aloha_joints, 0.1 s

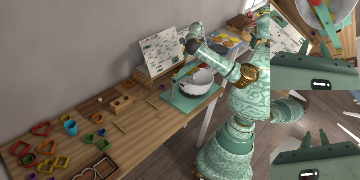R joints 109 103 -84 135 -126 133 -60, 256 -420 1118, 0 2 -100, 70 -71 -2, 31. L joints 119 24 -106 92 -114 106 -105, 510 125 1142, 15 14 -98, -69 72 0, 40. Torso joints 373. Base. Camera -227 1295 1943, 56 -52 -65, -68 -74 0
[2.083, 0.417, -1.847, 1.610, -1.984, 1.855, -1.835, 0.36, 1.901, 1.803, -1.473, 2.365, -2.205, 2.316, -1.044, 0.28, 0.373, 0.000, 0.000, 0.000]

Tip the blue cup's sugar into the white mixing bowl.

[2.071, 0.498, -1.917, 1.644, -2.062, 1.798, -1.853, 0.36, 1.900, 1.803, -1.473, 2.365, -2.206, 2.317, -1.044, 0.28, 0.373, 0.000, 0.000, 0.000]
